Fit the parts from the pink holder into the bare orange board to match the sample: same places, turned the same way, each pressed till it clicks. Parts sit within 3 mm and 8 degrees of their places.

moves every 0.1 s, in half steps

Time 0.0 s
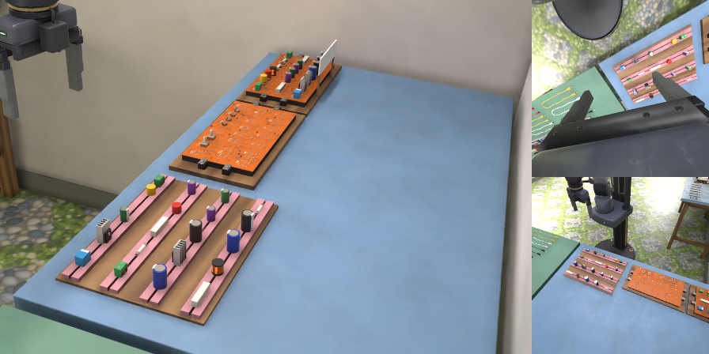C531 R428603468500600500552500585110e348518477

R498500498
E510500
E533501
E557502
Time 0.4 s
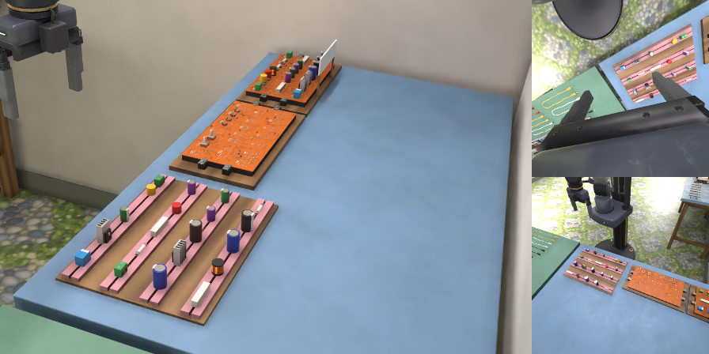C531 R428603468500600500552500585110e348518477

R498498500 E568503
E558502
hold
hold
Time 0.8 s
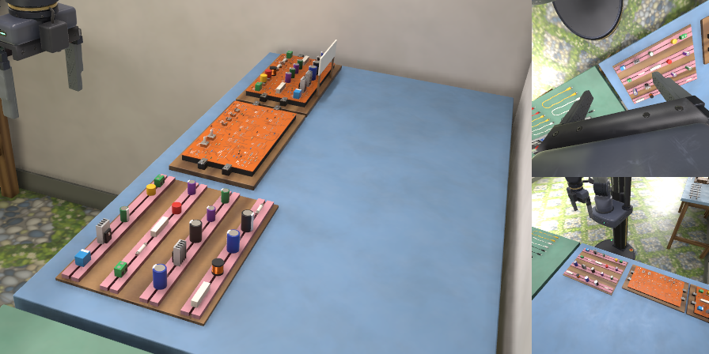C531 R428603468500600500552500585110e348518477

hold
hold
hold
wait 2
B500503500
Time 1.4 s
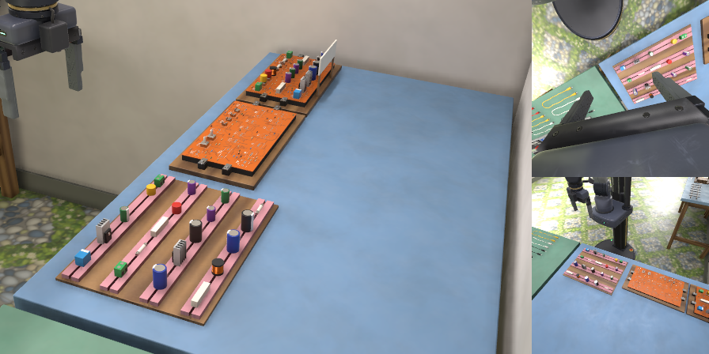C531 R428603468500600500552500585110e348518477

B500510500
B500521500
R501500502 B500533500
B500543500
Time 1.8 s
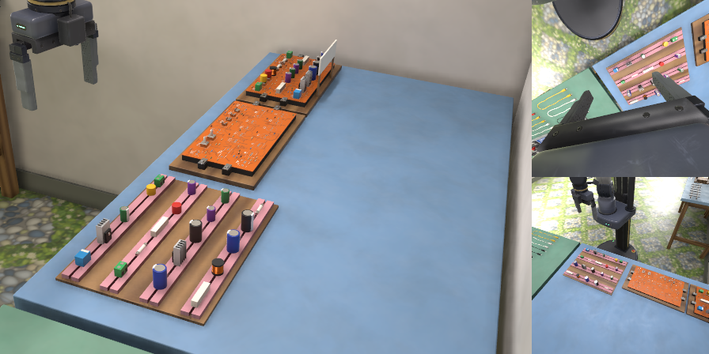C531 R433602477501600500552499585110e353518484

B500551499
B500557499
B501562500
B501564500
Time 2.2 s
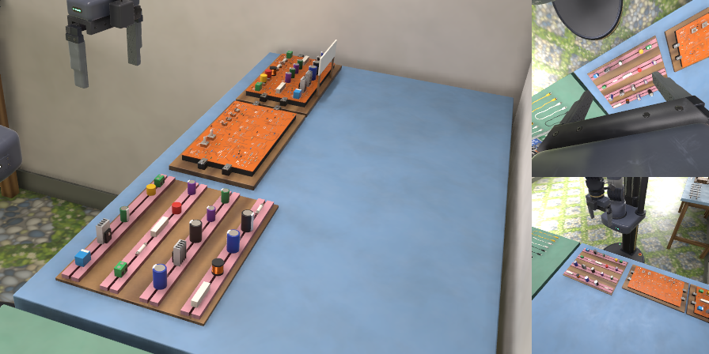C531 R447603499500600500552500585110e366518505

B500564500
B500563500
B500559499
B500554499
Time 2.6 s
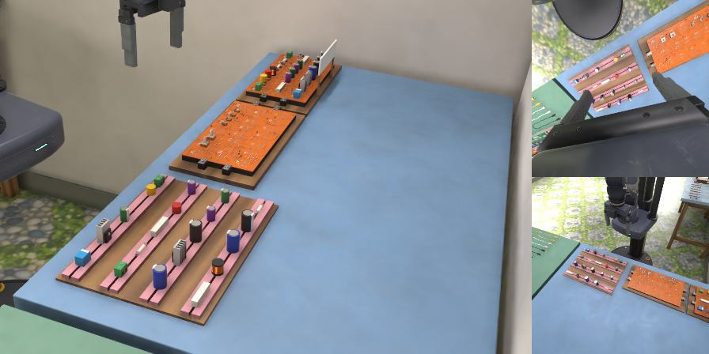C531 R462603522500600500552500585110e381518529

B500546500
B500537500
B500527500
B500517500
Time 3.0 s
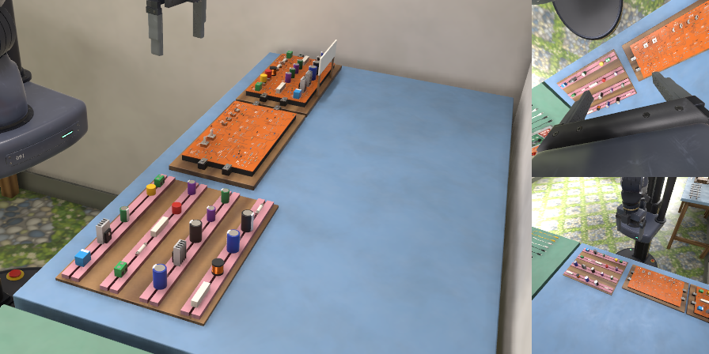C531 R469603534500600500552500585110e389518543

hold
hold
hold
hold
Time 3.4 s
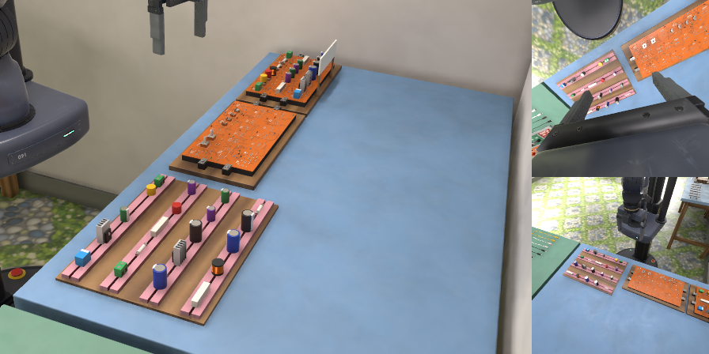C531 R470603535500600500552500585110e390518545

E499500
E488500
E462500
E429500
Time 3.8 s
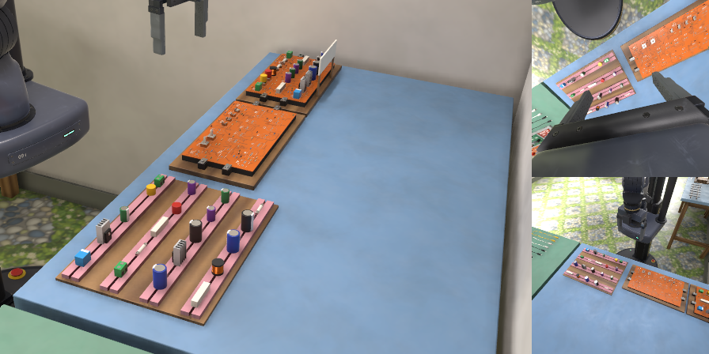C531 R470603535500600500552500585110e390518545

E400500
E385500
E389500
E410500
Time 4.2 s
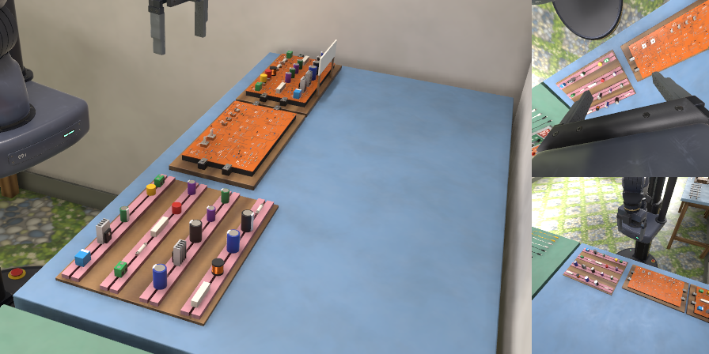C531 R470603535500600500552500585110e390518545

E444500
hold
hold
hold
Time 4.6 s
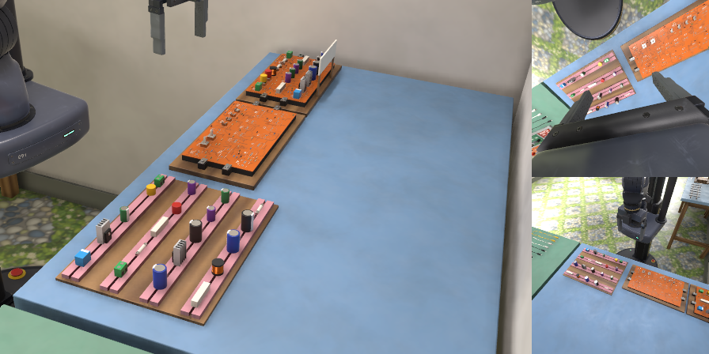C531 R470603535500600500552500585110e390518545

hold
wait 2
R504508485500506500500
R513518470500512500460
R523532450500524500460
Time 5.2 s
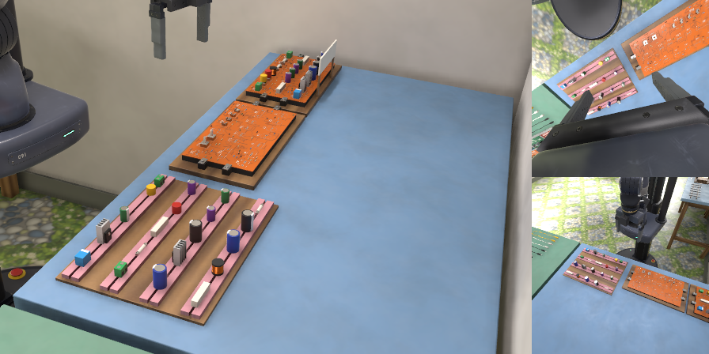C531 R471605532500600500556500583105e393518544

R530544436500534500460
R536552424500544500460
R539552421500548500460
R540554418499550498460
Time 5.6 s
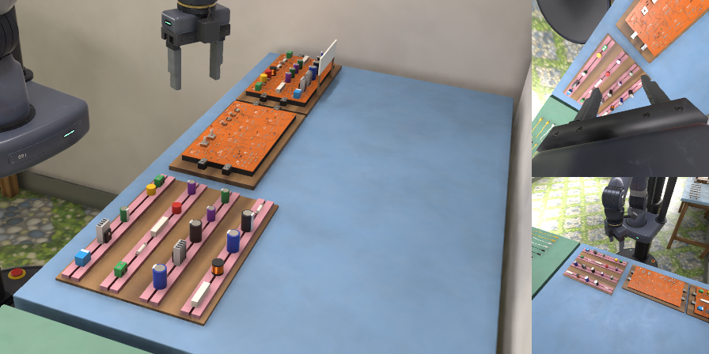C531 R478614519500600501576500565073e406522537

R539556416497552499465
R538554419497550499500
R538554419499550498500
R539554421500550500500
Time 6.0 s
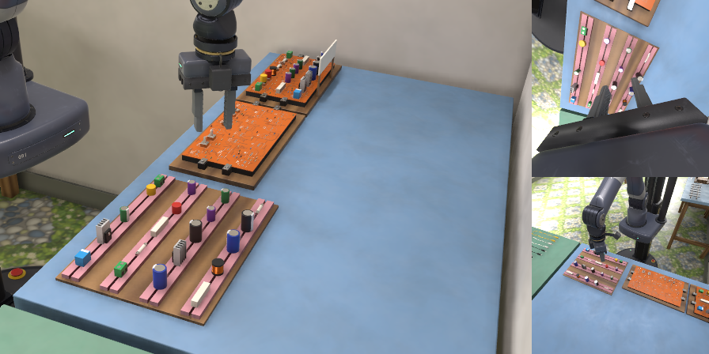C531 R488628498500600500596500526036e420531527

R539554421500550500500
R536550424497552499500
R533546428497552499500
R526538442499546498500
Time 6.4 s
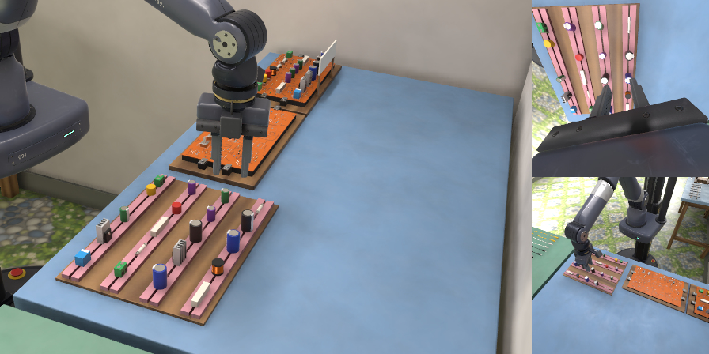C531 R497639481499600500599501487035e431543516

R520528458499538498500
R514516474497526499500
R506508484497516499500
R501502493
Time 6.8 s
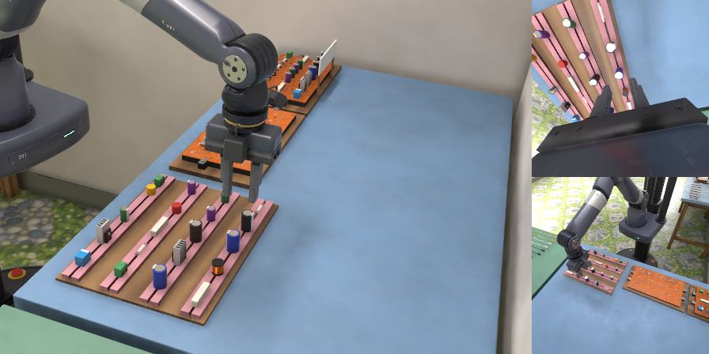C531 R500644475500600500594500467035e435549512

R499500498500502500500
hold
hold
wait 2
R496498502
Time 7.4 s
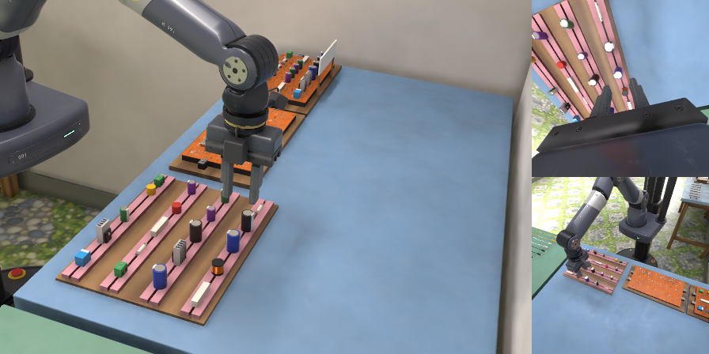C531 R501644474500600500594500465035e435549512

R496496502
hold
hold
hold
R496508500
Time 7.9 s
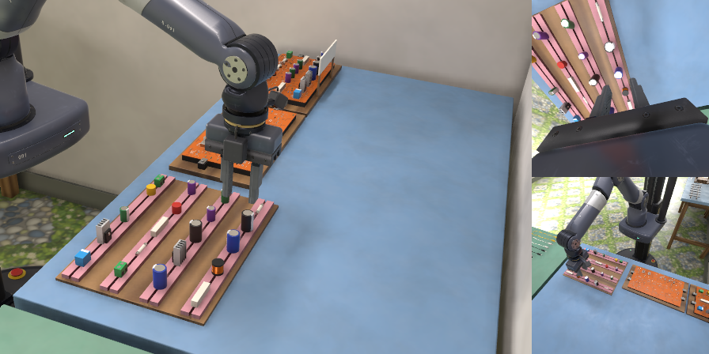C531 R500644474500600500594500465035e435549512

R494522501
R493538499
R491548500
R491548500
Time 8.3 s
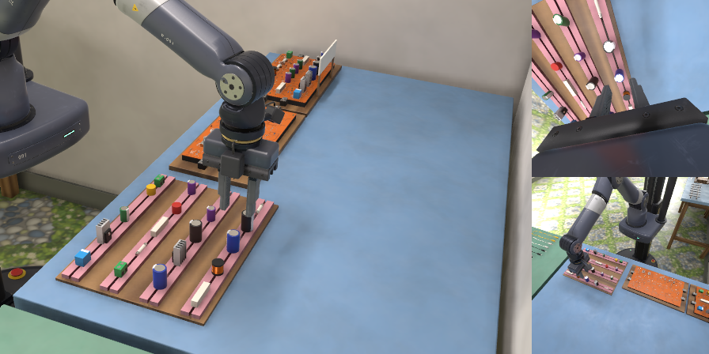C531 R499652474499600500594501465035e436551510

R493540499
R495528498
R496516500
R496506500
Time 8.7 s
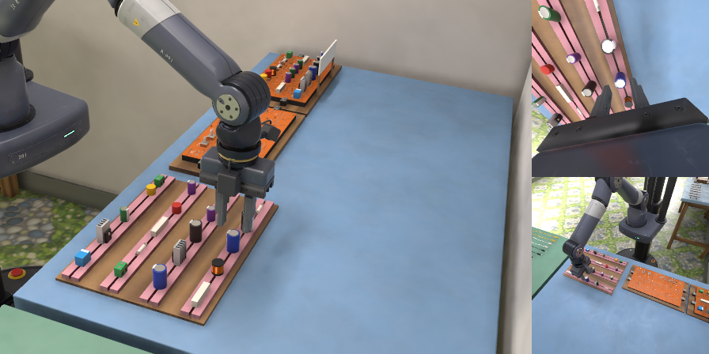C531 R499659474499600500594500465035e438554509

hold
hold
hold
R498512501
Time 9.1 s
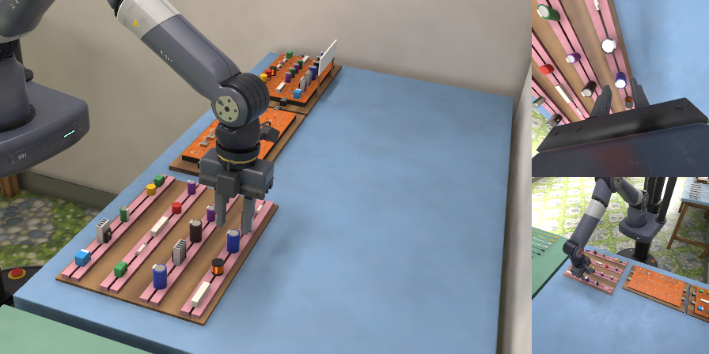C531 R498659474500600500594500465035e438554509

R500526500501498497500
R498536501
R498538501500500500500
R498530501
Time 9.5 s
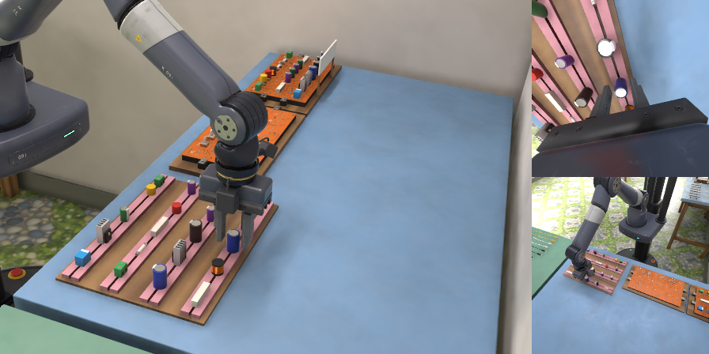C531 R499668474500600500594500466035e440558508

R500518500
hold
R498500501
R498498501500500500465
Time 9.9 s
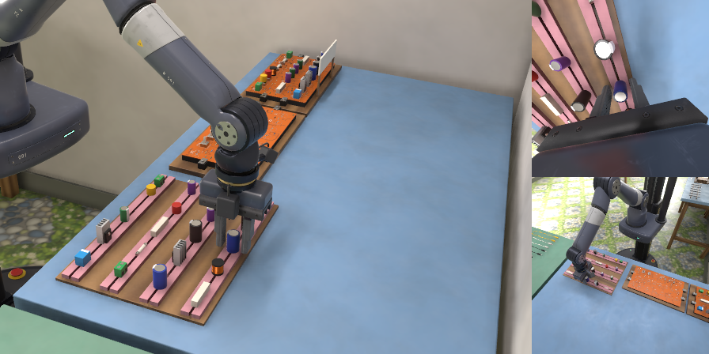C531 R499669474500600500594500466035e441559507

hold
hold
hold
hold
hold
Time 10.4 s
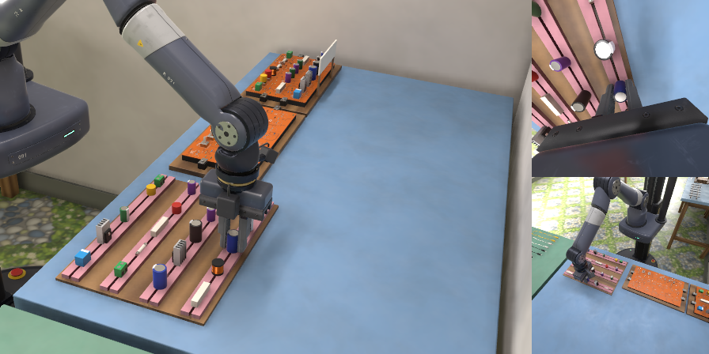C531 R499669474500600500594500466021e441559507

R497480499
R498460501
R500440511
R503432527
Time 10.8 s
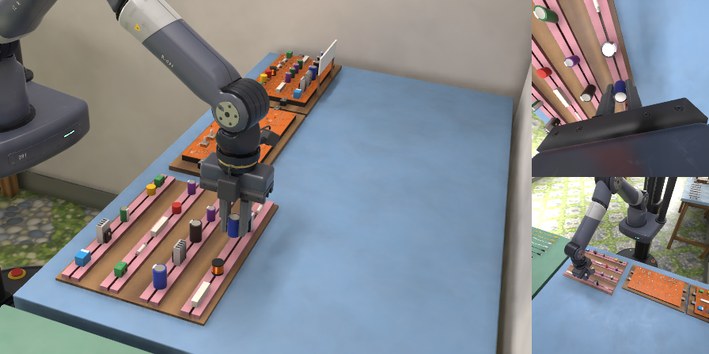C531 R499662475500600500594500466021e439555509

R510446555
R515470581
R518486597
R518494604
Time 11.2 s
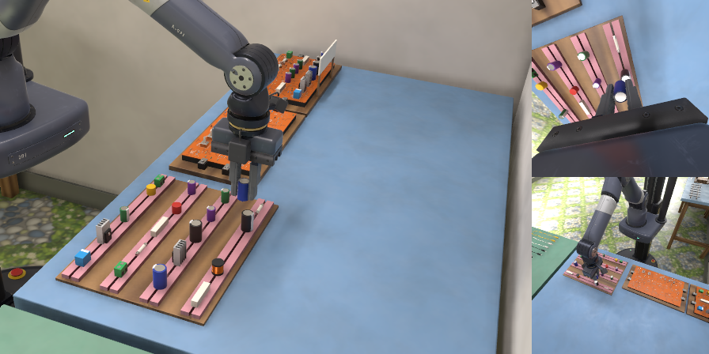C531 R502654491500600500594500466021e438548519

R518498604
R518498602
R518498604
R518498604
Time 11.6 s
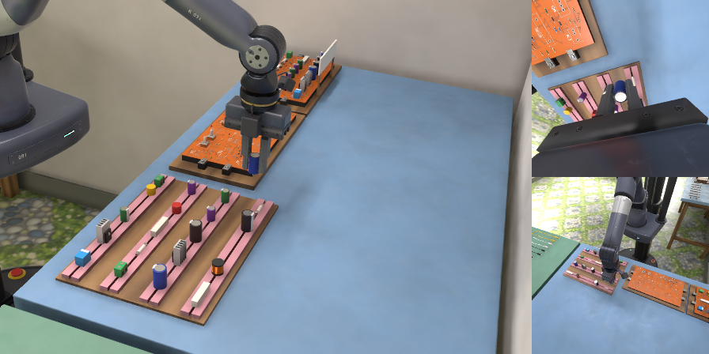C531 R507654517500600500594500466021e440546530

R518498602
R518498604
R519498601
R519498601
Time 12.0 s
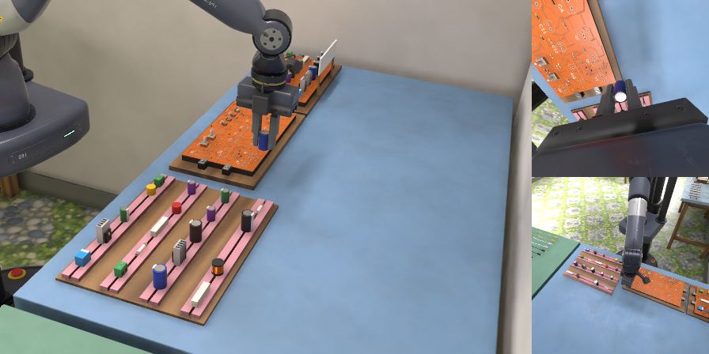C531 R511654537500600500594500466021e442547542

R517500600
R517500600
R518498602
R518498602
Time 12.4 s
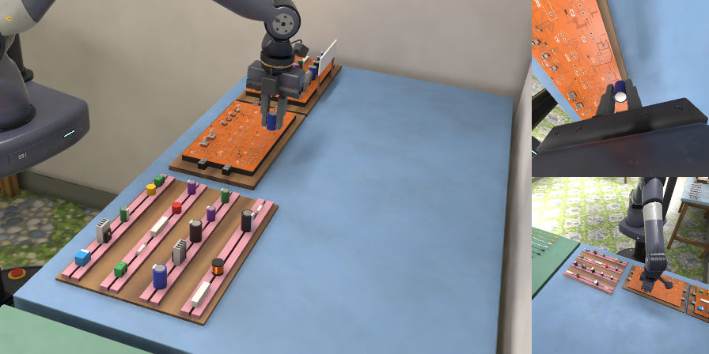C531 R516654563500600500594500466021e445550553

R518498602
R520498603
R519498601499500498500
R517500600
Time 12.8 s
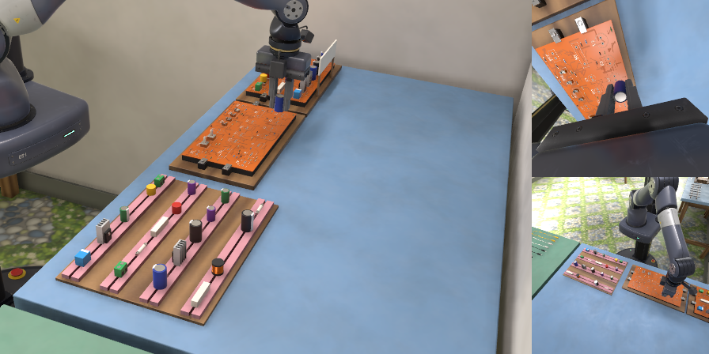C531 R520654586500600500594500466021e447556565

R515504592
R515508577
R510516557
R504522533
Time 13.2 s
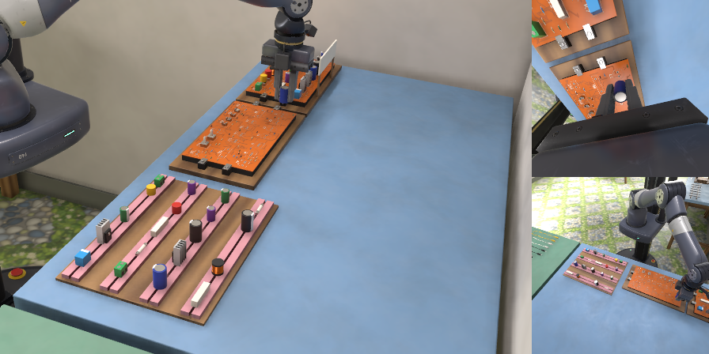C531 R523657601500600500594500466021e450565574

R500518515
R499508503
R499502498
hold
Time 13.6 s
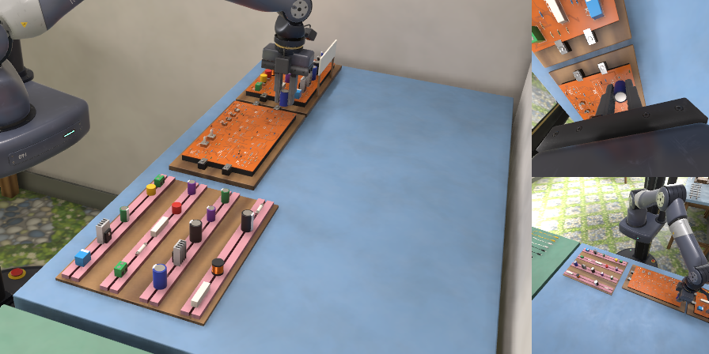C531 R524659602500600500594500466021e451567575

hold
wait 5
R497506499
R495514498
R496518500
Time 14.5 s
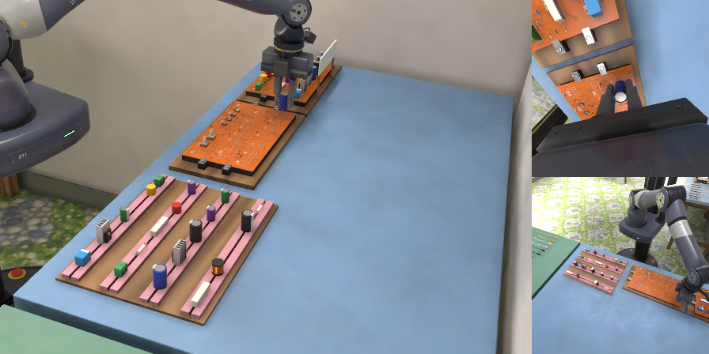C531 R523661602500600500594500466021e451567575

R496516500500498500500
R496514500
R497510499
R497506499
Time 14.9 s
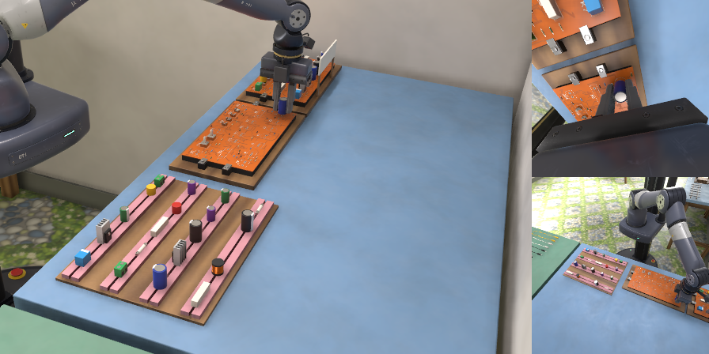C531 R523664602500600500594500466021e452569575

R497506499
R497508499
R497510499
R497516499
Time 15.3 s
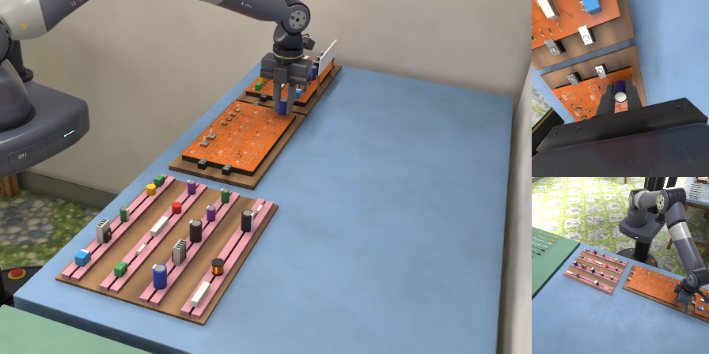C531 R523665602500600500594500466021e452570575

R497520499
R497520499
R497518499
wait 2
R497508497
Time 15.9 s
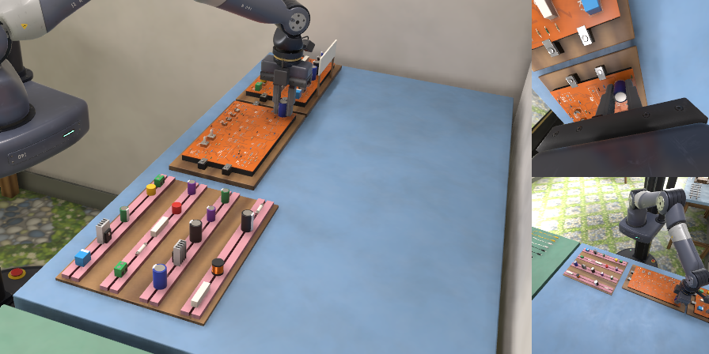C531 R523666602500600500594500466021e453571575

R497502497
R497498497
R497496499
hold
hold
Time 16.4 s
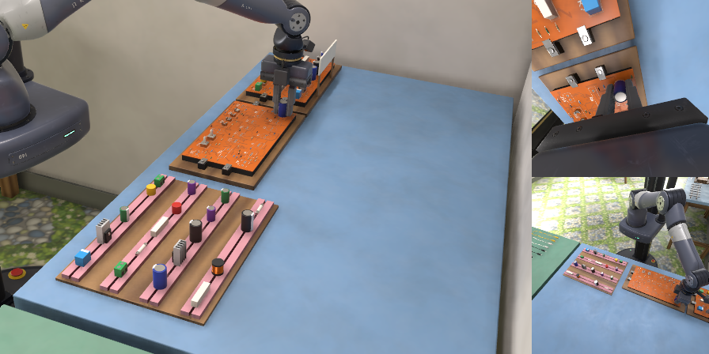C531 R523666602500600500594500466021e452570575

R497496499500500500513
hold
hold
hold
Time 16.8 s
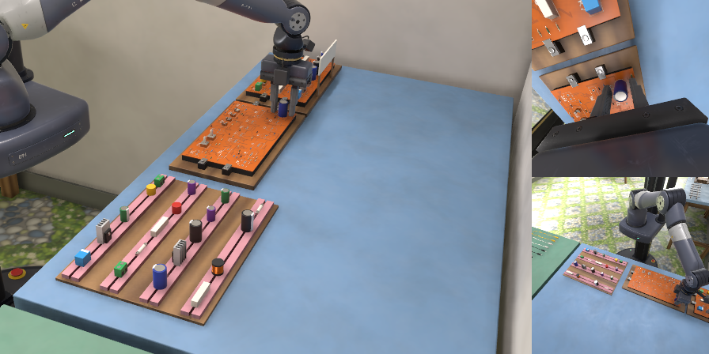C531 R523666602500600500594500466034e452570575

R497498499
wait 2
R497480499
R498460495
R494446476
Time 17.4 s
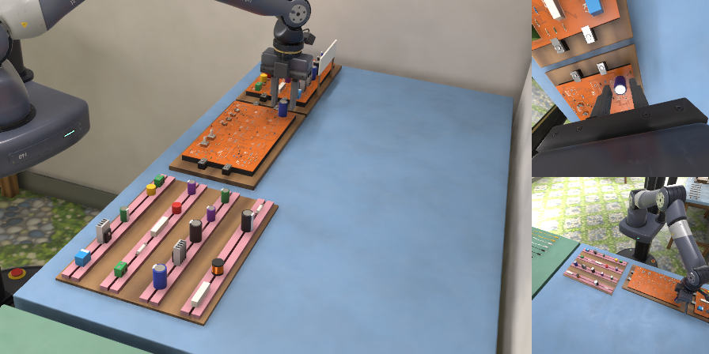C531 R523660601500600500594500466034e451567575

R489446452
R487460423
R482482403
R480494393
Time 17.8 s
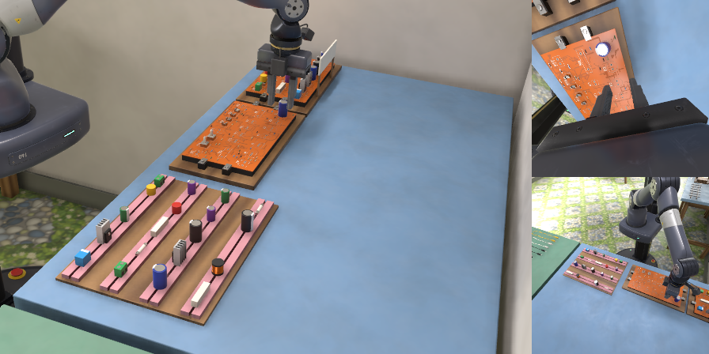C531 R520654583500600500594500466034e448557566

R479498395
R481498395
R481498395
R480498393
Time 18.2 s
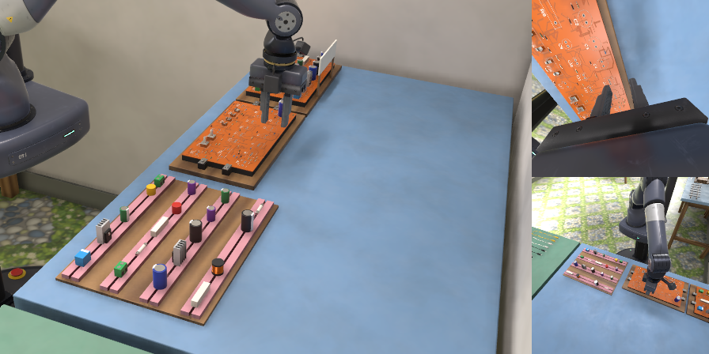C531 R516654560500600500594500466034e445551554

R480498393
R480498393
R479498395
R479498395
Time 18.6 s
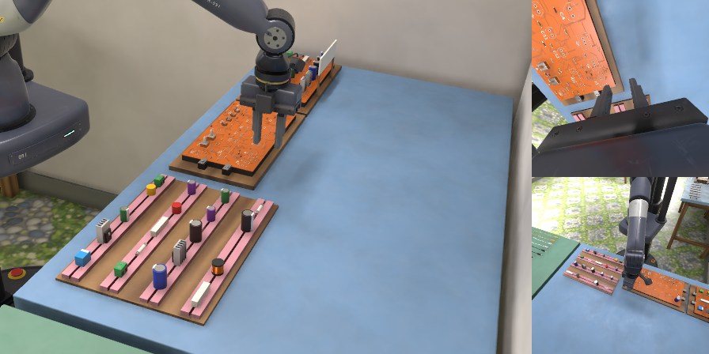C531 R512654536500600500594500466034e443548543

R479498395
R480498393500502500500
R481498395
R482498396
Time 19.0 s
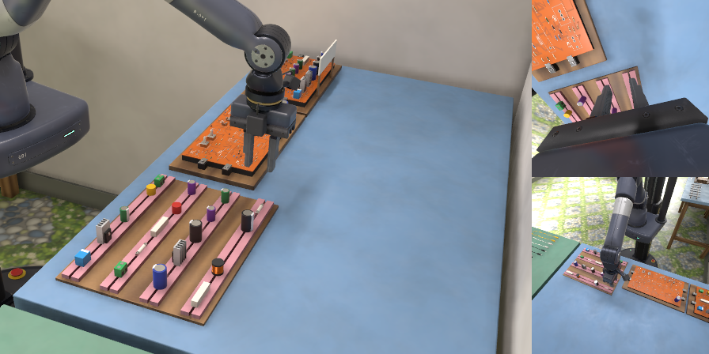C531 R509654516500600500594500466034e441547531

R479498395
R480502403
R484508415
R487518438
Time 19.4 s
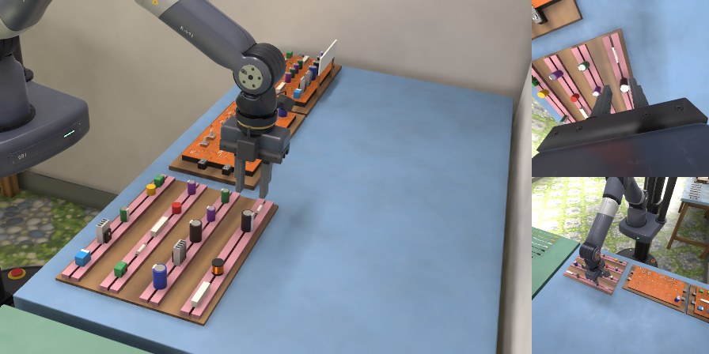C531 R505655493500600500594500466034e440550520

R490524458
R496518482
R498510495
R497504499
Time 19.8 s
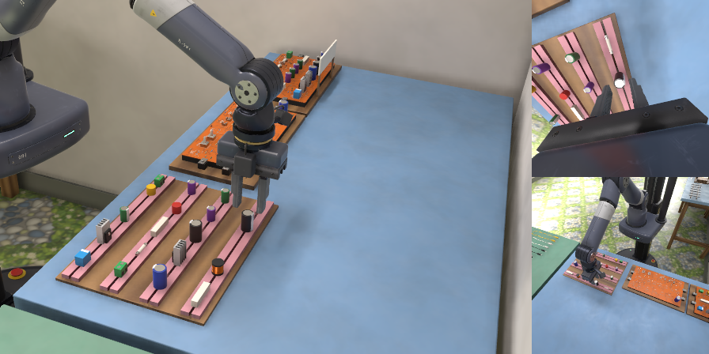C531 R505659489500600500594500466034e441553517

hold
hold
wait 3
R497498503
hold
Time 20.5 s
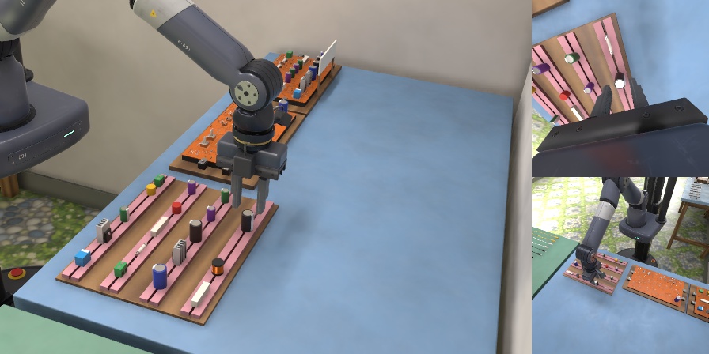C531 R504659489500600500594500466034e441553517

R498498501
hold
hold
R497510499
R496524500
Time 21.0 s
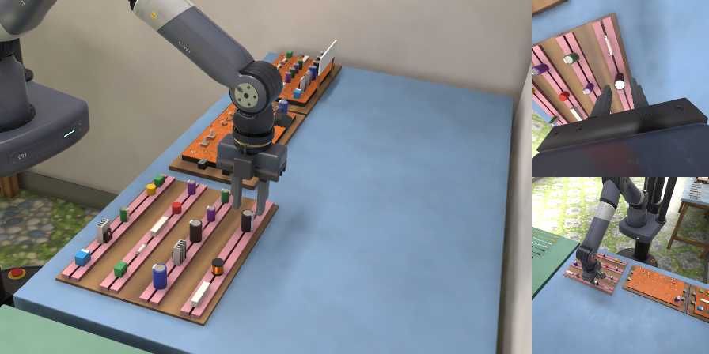C531 R504661489500600500594500466034e441553517

R496536502
R496540502
R498530501
R497518499
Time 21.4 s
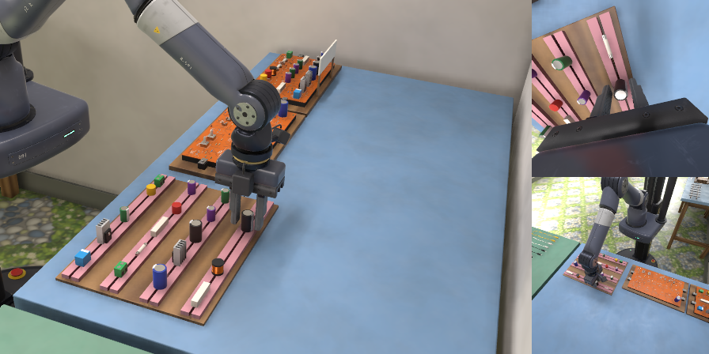C531 R504669489500600500594500466034e444557516

hold
hold
R498498501500500500466
hold
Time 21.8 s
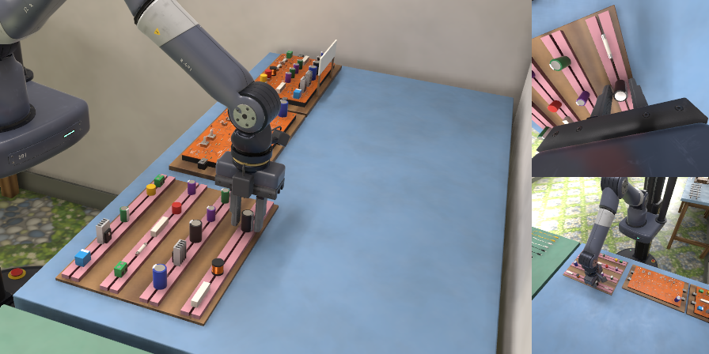C531 R504669489500600500594500466028e444558515

hold
hold
hold
hold
R497480499
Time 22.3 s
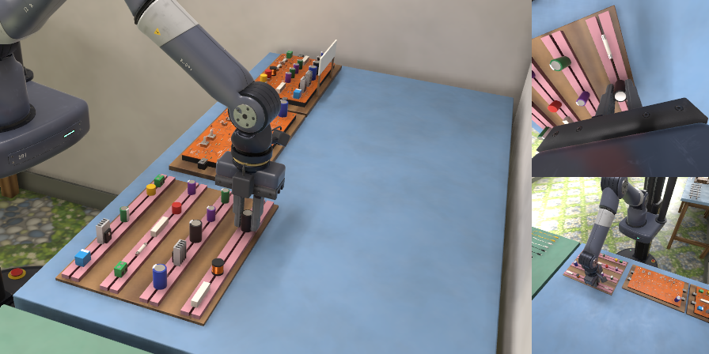C531 R504669489500600500594500466021e444558516

R498460501
R499436503
R500424511500498500500
R504432533500492500500
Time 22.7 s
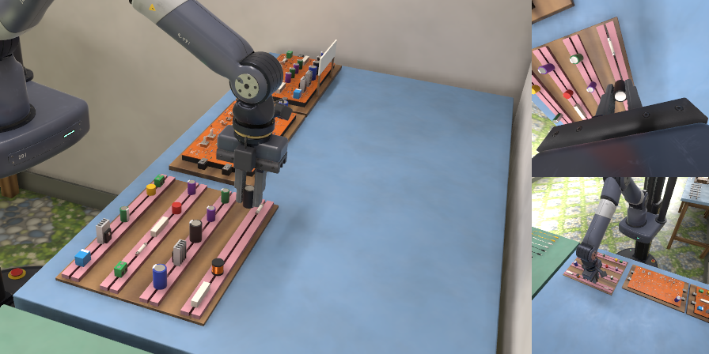C531 R505655491500600500594500467021e440551518

R507454558500484500500
R510478576500466500500
R510490585501448502500
R511496587503428501500
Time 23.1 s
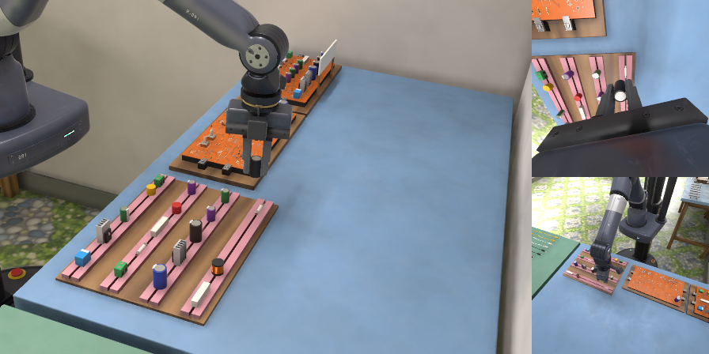C531 R507650508500600500600500498021e439547527

R511498587502412499500
R511498587502406499500
R512498589502402499500
R512498589500400500500
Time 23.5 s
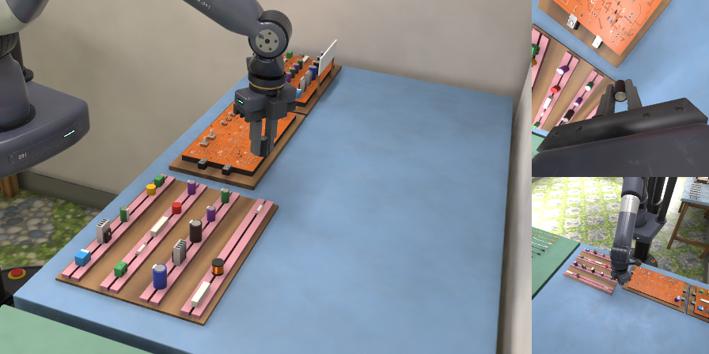C531 R510651528500600500576500565021e440546536

R511498587500402500500
R511498587502402499500
R512498589502400499500
R513498586500402500500
